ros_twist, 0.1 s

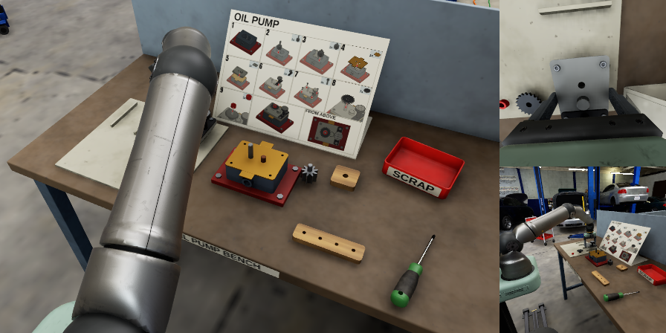R 660 302 53, 0 0 -100, 100 0 0, 96. Camera -47 -217 741, 64 31 -70, 43 -90 -1

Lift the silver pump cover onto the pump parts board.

twist: {linear: {x: -0.004, y: 0.001, z: -0.023}, angular: {x: 0.00, y: 0.00, z: 0.00}}
gripper: {position: 0.086}
